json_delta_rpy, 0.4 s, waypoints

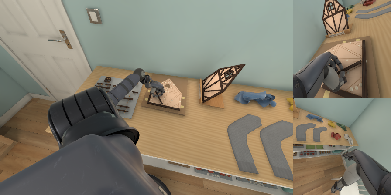R 324 -487 409, 0 0 -100, 100 0 0, 96, tips 15 -12 123, 21 106 124, 4 106 125, -13 107 122, -28 104 102. L 473 456 18, -1 -22 -97, -96 29 -5, 0, tips 17 -35 106, 19 -55 107, 7 -43 69, -10 -41 61, -22 -40 55. Base. Head 55 50. Camera 94 63 652, 37 52 -77, 82 -58 0

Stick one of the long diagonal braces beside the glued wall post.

{"right": {"position": {"x": 0.0, "y": -0.2, "z": -0.1}}, "left": {"position": {"x": -0.1, "y": 0.0, "z": -4.8}, "thumb": {"thumb_x": 0.1, "thumb_y": -1.6, "thumb_z": -0.8}, "index": {"index_x": 0.3, "index_y": 1.4, "index_z": -0.9}, "middle": {"middle_x": -0.1, "middle_y": 0.0, "middle_z": 0.5}, "ring": {"ring_x": -0.2, "ring_y": -0.2, "ring_z": 0.0}, "little": {"little_x": 0.5, "little_y": 0.1, "little_z": 0.4}}, "head": {"pan": -0.1, "tilt": 0.0}}
